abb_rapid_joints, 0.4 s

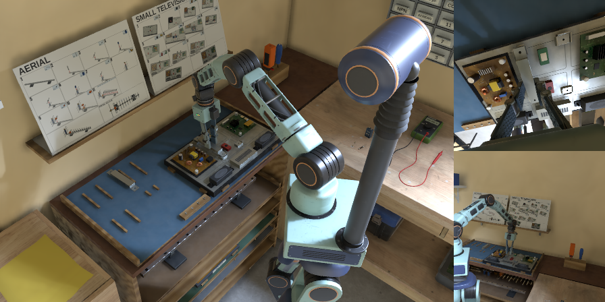R joints 40 59 -13 74 12 55 -22, 407 -428 82, -11 7 -99, -55 -84 0, 25. Torso joints 439. Base. Camera 173 936 1299, 9 -73 -68, -99 -14 1
MoveAbsJ [40.0,59.4,-13.0,74.1,11.7,55.0,-21.7], vmax, fine, tool0;
g_MoveTo 25.1;
Set_torso [439.4];
Set_base [0.0,0.0,0.0];

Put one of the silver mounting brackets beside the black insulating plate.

MoveAbsJ [40.1,60.3,-12.8,74.0,11.8,54.2,-21.7], vmax, fine, tool0;
g_MoveTo 0.0;
Set_base [0.0,0.1,0.0];
